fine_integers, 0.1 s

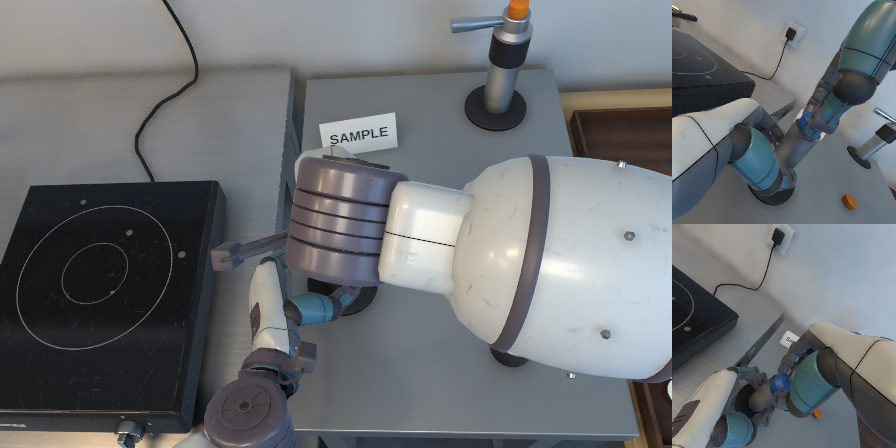R 808 345 144, 1 0 -100, 100 8 1, 26, tips 21 32 153, 30 80 154, 6 77 154. L 804 348 54, 57 -65 -50, -76 -65 -1, 37, tips 22 -29 153, 31 -85 155, 6 -87 155. Camera 488 292 703, 51 7 -86, -1 -100 -9
80822,34501,14413,21269,23026,130,2620,2133,3200,15291,2971,8010,15404,575,7711,15407,80368,34823,5366,21952,-10071,12686,3697,2213,-2859,15297,3056,-8542,15476,589,-8650,15476

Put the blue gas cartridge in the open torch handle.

80817,34499,14314,21168,23118,133,1176,2333,4603,14891,2971,7112,15105,574,7314,15208,80349,34827,5366,21931,-10076,12679,2199,2492,-5814,14417,2980,-6591,14931,617,-7511,15138
